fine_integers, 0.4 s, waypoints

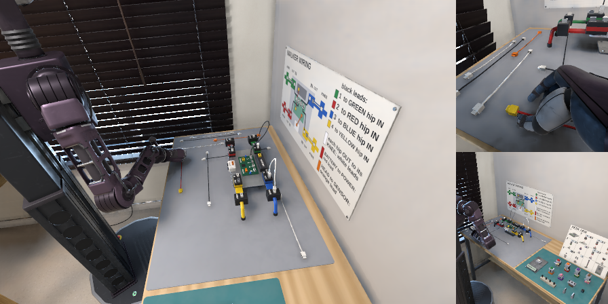R 384 2 31, 31 62 -72, 89 -45 0, 14, tips 13 21 104, 12 58 105, 5 37 62, -8 34 55, -18 33 50. Base. Camera 133 -836 646, 43 67 -60, 81 -59 -8
38428,223,3069,-22136,-13654,-8943,1406,1283,2067,10400,1244,5781,10534,547,3684,6222,-802,3380,5533,-1806,3253,4963,0,0,0

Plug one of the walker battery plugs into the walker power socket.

39725,2384,896,-22180,-13661,-8838,1401,1295,2046,10402,1223,5808,10535,541,3615,6156,-804,3303,5476,-1744,3275,4904,1,1,0
